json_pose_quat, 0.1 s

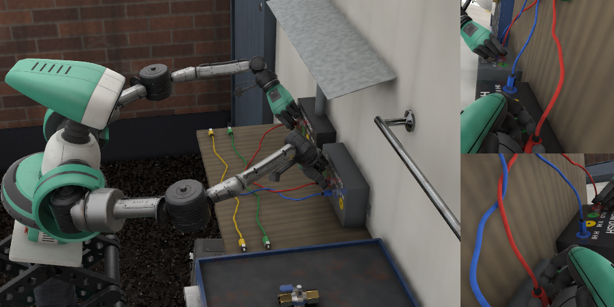R 753 -118 966, 61 -11 -78, -10 97 -22, 2, tips 20 36 105, 18 59 108, 6 45 62, -10 43 56, -22 42 51. L 752 226 965, 60 -7 -79, 12 99 0, 1, tips 19 -36 105, 18 -59 108, 6 -45 62, -10 -43 56, -22 -42 51. Base. Camera 251 -1611 2020, 14 84 -52, 99 -16 -1
{"right": {"position": [0.753, -0.118, 0.966], "rotation": [0.317, -0.082, 0.941, -0.088], "gripper": 0.002, "thumb": [0.020, 0.036, 0.105], "index": [0.018, 0.059, 0.108], "middle": [0.006, 0.045, 0.062], "ring": [-0.010, 0.043, 0.056], "little": [-0.022, 0.042, 0.051]}, "left": {"position": [0.752, 0.226, 0.965], "rotation": [0.320, 0.057, 0.946, -0.020], "gripper": 0.001, "thumb": [0.019, -0.036, 0.105], "index": [0.018, -0.059, 0.108], "middle": [0.006, -0.045, 0.062], "ring": [-0.010, -0.043, 0.056], "little": [-0.022, -0.042, 0.051]}, "base": [0.000, 0.000, 0.000]}

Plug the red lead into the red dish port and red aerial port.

{"right": {"position": [0.753, -0.120, 0.967], "rotation": [0.317, -0.080, 0.941, -0.088], "gripper": 0.000, "thumb": [0.020, 0.046, 0.100], "index": [0.020, 0.048, 0.102], "middle": [0.006, 0.044, 0.063], "ring": [-0.011, 0.043, 0.056]}, "left": {"position": [0.750, 0.228, 0.966], "rotation": [0.319, 0.056, 0.946, -0.019], "gripper": 0.000, "thumb": [0.019, -0.046, 0.100], "index": [0.020, -0.047, 0.102], "ring": [-0.011, -0.044, 0.055], "little": [-0.021, -0.042, 0.051]}}
